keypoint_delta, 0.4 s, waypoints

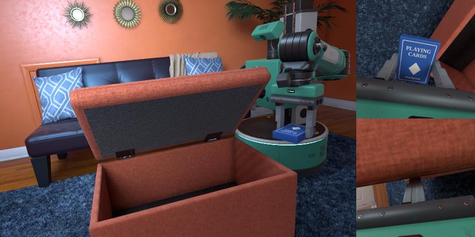R 330 256 1032, -33 65 -69, -19 67 72, 0. L 288 211 566, 0 100 0, -59 0 81, 65. Camera 788, -2 26 97, 100 9 0

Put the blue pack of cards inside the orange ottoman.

R479440554485519524483513527 L500499501506500491494500507
